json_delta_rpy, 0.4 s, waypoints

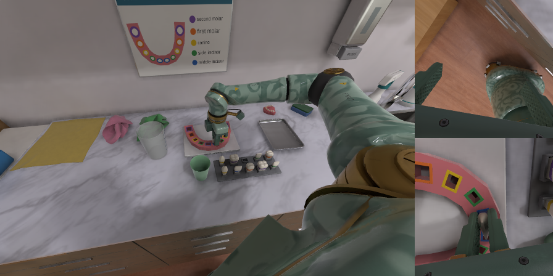R 485 -351 45, 2 0 -100, -93 36 -2, 12. L 405 337 56, 0 0 -100, 0 -100 0, 110. Base. Head -38 45. Camera 155 -49 509, 56 -43 -71, -61 -79 0

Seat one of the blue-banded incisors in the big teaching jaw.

{"right": {"position": {"x": -0.8, "y": -0.2, "z": -8.5}, "rotation": {"roll": -0.2, "pitch": 0.7, "yaw": -0.5}, "grip": 0.00}, "left": {"position": {"x": 1.8, "y": -0.9, "z": -0.4}, "rotation": {"roll": 0.1, "pitch": 0.1, "yaw": 0.0}}, "base": {"forward": -0.1, "left": -0.4, "turn_left": 0.0}, "head": {"pan": 0.1, "tilt": 0.0}}
